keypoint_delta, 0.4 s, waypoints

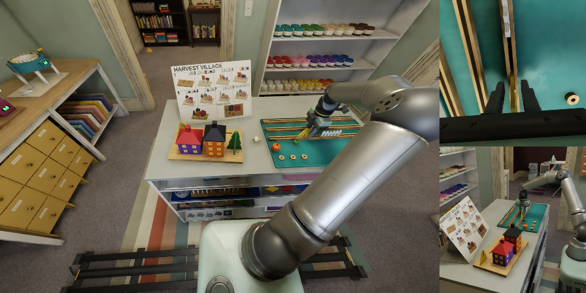R 451 537 519, 0 100 1, 6 0 -100, 26. Base. Head -2 51. Camera 590, 0 78 62, 100 0 0

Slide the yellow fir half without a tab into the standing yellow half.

R500506500500501501500501501
